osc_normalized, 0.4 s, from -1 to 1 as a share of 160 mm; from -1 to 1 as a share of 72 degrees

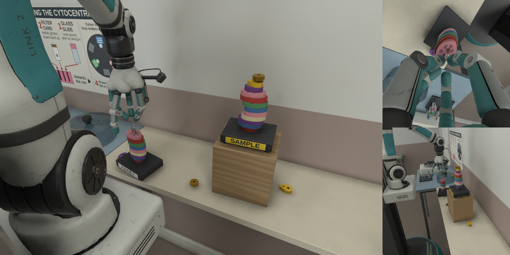R 390 149 203, 0 3 -100, -88 48 1, 60, tips 0 -16 147, 16 -5 147, 48 66 148, -10 13 147, -16 -5 147. Camera -78 -296 523, 76 40 -51, 45 -89 -3

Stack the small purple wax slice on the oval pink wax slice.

[0.081, 0.050, -0.002, -0.001, 0.000, -0.010, 0.17, 0.000, 0.000, 0.000, 0.000, 0.000, 0.000, 0.021, 0.033, -0.007, 0.000, 0.000, 0.000, 0.000, 0.000, 0.000]
